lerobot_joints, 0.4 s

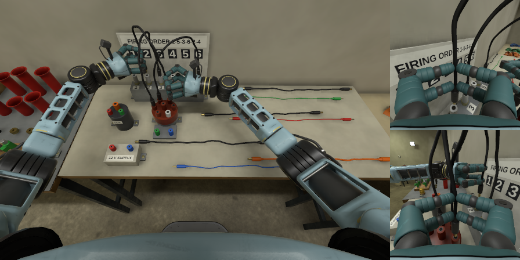R joints 43 9 -44 64 120 -46 5, 580 113 179, 19 98 -1, 98 -19 -1, 1, tips 19 -7 110, 19 10 109, -19 9 110, -19 -8 110. L joints 40 33 -27 66 127 -43 6, 689 184 207, 64 -77 0, -77 -64 0, 1, tips 19 9 109, 19 -8 109, -19 -9 109, -19 10 109. Torso joints 735. Base. Head 0 57. Camera 125 1 572, 54 0 -84, 0 -100 0
{"right_j1.pos": 43.3, "right_j2.pos": 8.9, "right_j3.pos": -44.0, "right_j4.pos": 64.1, "right_j5.pos": 120.3, "right_j6.pos": -45.9, "right_j7.pos": 5.1, "right_grip.pos": 1, "right_thumb_x.pos": 18.6, "right_thumb_y.pos": -7.4, "right_thumb_z.pos": 109.6, "right_index_x.pos": 18.6, "right_index_y.pos": 9.5, "right_index_z.pos": 109.5, "right_middle_x.pos": -18.6, "right_middle_y.pos": 8.9, "right_middle_z.pos": 109.7, "right_ring_x.pos": -18.6, "right_ring_y.pos": -8.2, "right_ring_z.pos": 109.8, "left_j1.pos": 39.6, "left_j2.pos": 32.9, "left_j3.pos": -27.4, "left_j4.pos": 65.8, "left_j5.pos": 127.4, "left_j6.pos": -42.9, "left_j7.pos": 6.3, "left_grip.pos": 1, "left_thumb_x.pos": 18.6, "left_thumb_y.pos": 8.9, "left_thumb_z.pos": 109.1, "left_index_x.pos": 18.6, "left_index_y.pos": -8.4, "left_index_z.pos": 109.0, "left_middle_x.pos": -18.6, "left_middle_y.pos": -8.9, "left_middle_z.pos": 109.1, "left_ring_x.pos": -18.6, "left_ring_y.pos": 10.0, "left_ring_z.pos": 108.9, "t1.pos": 735.1, "forward.pos": 0.0, "left.pos": 0.0, "turn_left.pos": 0.0, "pan.pos": 0.1, "tilt.pos": 56.9}

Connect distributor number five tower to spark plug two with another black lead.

{"right_j1.pos": 43.2, "right_j2.pos": 7.0, "right_j3.pos": -43.5, "right_j4.pos": 60.7, "right_j5.pos": 120.6, "right_j6.pos": -47.3, "right_j7.pos": 2.1, "right_grip.pos": 0, "right_thumb_x.pos": 18.6, "right_thumb_y.pos": 3.2, "right_thumb_z.pos": 100.8, "right_index_x.pos": 18.6, "right_index_y.pos": -5.7, "right_index_z.pos": 96.7, "right_middle_x.pos": -18.6, "right_middle_y.pos": -6.6, "right_middle_z.pos": 96.9, "right_ring_x.pos": -18.6, "right_ring_y.pos": 6.9, "right_ring_z.pos": 97.0, "left_j1.pos": 39.2, "left_j2.pos": 31.8, "left_j3.pos": -26.7, "left_j4.pos": 63.8, "left_j5.pos": 127.6, "left_j6.pos": -44.0, "left_j7.pos": 3.6, "left_grip.pos": 0, "left_thumb_x.pos": 18.6, "left_thumb_y.pos": 3.9, "left_thumb_z.pos": 105.9, "left_index_x.pos": 18.6, "left_index_y.pos": -1.2, "left_index_z.pos": 104.8, "left_middle_x.pos": -18.6, "left_middle_y.pos": -2.5, "left_middle_z.pos": 104.7, "left_ring_x.pos": -18.6, "left_ring_y.pos": 3.5, "left_ring_z.pos": 104.5, "t1.pos": 735.1, "forward.pos": 0.1, "left.pos": -0.2, "turn_left.pos": 0.0, "pan.pos": 0.0, "tilt.pos": 56.9}
